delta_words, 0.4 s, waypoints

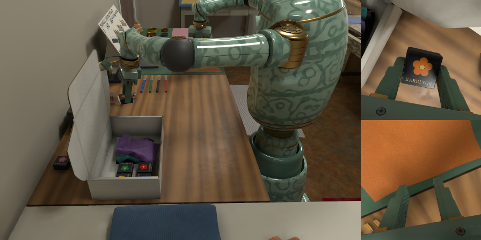R 98 535 1430, 0 100 1, 98 0 -22, 35. L -205 521 913, -17 98 -6, -33 0 94, 44. Base. Camera 648, 0 57 82, 100 0 0

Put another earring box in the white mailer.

R near 1 L right 26 up 6 near 107 cw 6 tipright 1 close 2 B500500500
